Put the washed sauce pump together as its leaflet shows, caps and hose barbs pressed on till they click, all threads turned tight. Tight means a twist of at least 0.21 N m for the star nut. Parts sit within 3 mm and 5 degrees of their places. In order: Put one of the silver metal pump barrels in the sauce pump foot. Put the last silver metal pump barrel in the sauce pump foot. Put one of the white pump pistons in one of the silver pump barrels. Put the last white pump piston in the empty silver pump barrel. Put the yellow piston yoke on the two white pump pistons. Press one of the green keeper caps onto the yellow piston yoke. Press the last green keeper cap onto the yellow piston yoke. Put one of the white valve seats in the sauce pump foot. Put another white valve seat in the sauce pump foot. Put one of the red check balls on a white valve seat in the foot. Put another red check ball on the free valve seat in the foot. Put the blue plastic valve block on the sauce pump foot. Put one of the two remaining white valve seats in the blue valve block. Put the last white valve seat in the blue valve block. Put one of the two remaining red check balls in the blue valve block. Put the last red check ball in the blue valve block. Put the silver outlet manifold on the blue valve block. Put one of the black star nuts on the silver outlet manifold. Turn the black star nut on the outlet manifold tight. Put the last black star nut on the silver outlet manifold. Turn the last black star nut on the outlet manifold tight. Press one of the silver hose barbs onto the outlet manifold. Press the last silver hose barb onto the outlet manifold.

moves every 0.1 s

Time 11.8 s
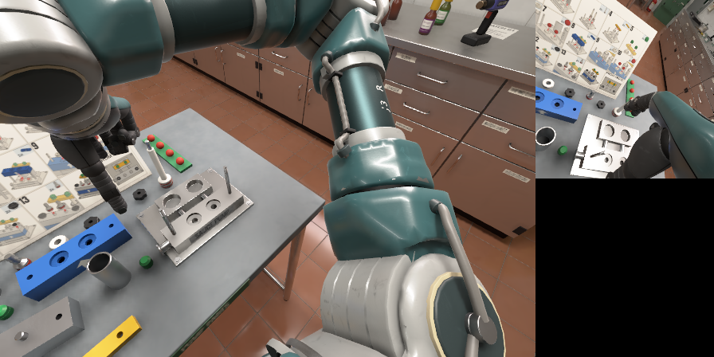C549 R446561310500600500449500586096t515488623i523605624m506606625r490540566l479539560e521523344 E453549

R491510492t500511501i501486501m500488500e494492496
R484518488t500513501i501488500m500488500e484494496
R479525485t500512500i500489500m500488500e474500497
R474531483t500512500i500491500m500488500
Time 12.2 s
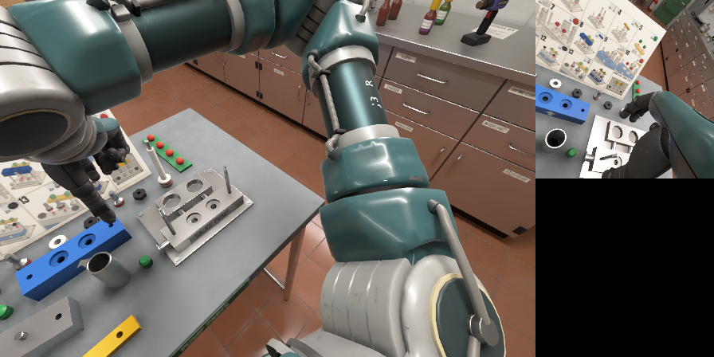C549 R440568307500600500449500586072t515503625i524588626m506591625r490540566l479539560e514521342 E453549

R472534482t500505500i500495500m500490500
R473533482t500505500i500497500m500495500
R476531483501500500500t500502500m500499500
R479526485t500511499i499495499m500496499r500500498l500500498
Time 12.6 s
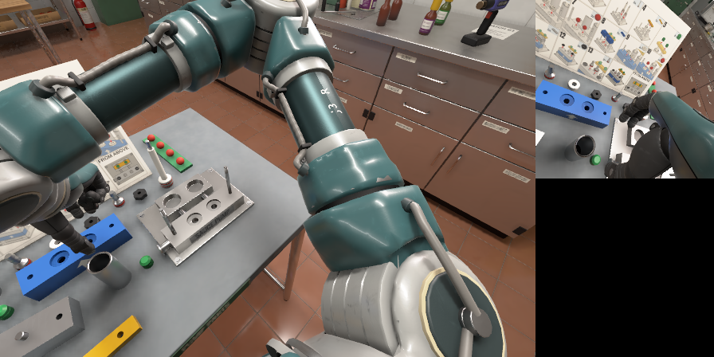C549 R430582300500600500449500586057t515510624i524582626m506582625r490540566l479539560e499525340 E453549

R483522488t500502500i500499500m500499500r500500499l500500499
R489516491t500507500i500497500m500496500
R494512494t500497500i500502500m500501500r500500501l500500501
R497506496
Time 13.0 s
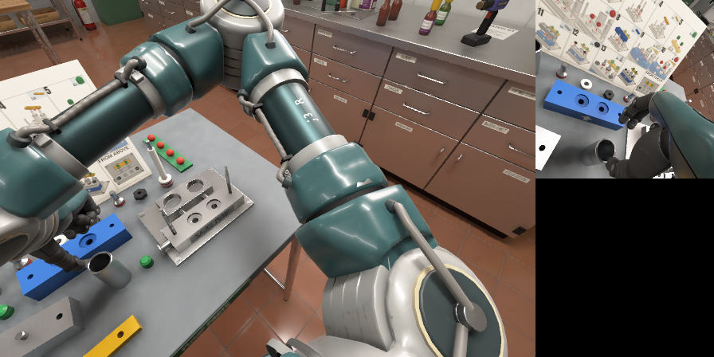C549 R425589297500600501448500586048t515516624i523579625m506579625r490540565l478539559e491528338 E453549

Ri500502500
hold
hold
R502507500
R505516501t500501500
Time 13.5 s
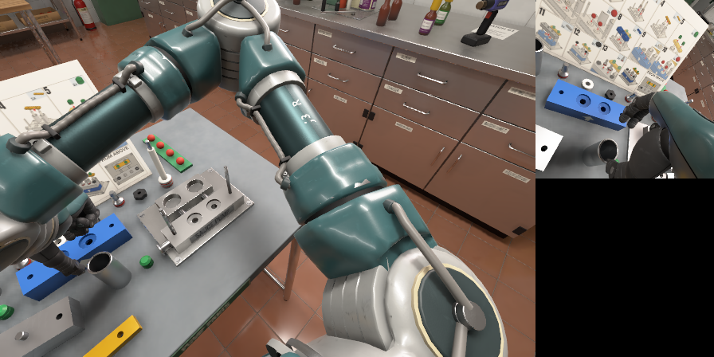C549 R425590297500600501448499586054t515512624i523581625m506581625r490540566l478539560e491529338 E453549

R506522502t500506500i500498500m500498500r500500499l501500499e502511504
R505524501t500501500i500499500m500499500r500501500l501500500e501510503
R503523500t500504500i500498500m500498500r500500499
R501522499t500498500i501500500m500500501r500500501
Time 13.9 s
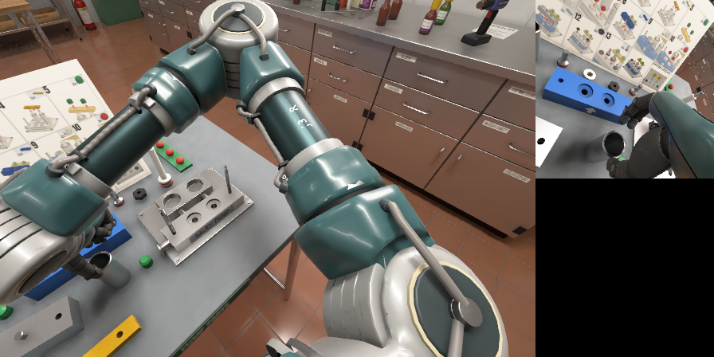C549 R426598298500600500448500586050t515515624i523580625m506580625r490540566l479539559e491533339 E453549

R500518498
R500514498
R500508498
Ri499500500m500500499
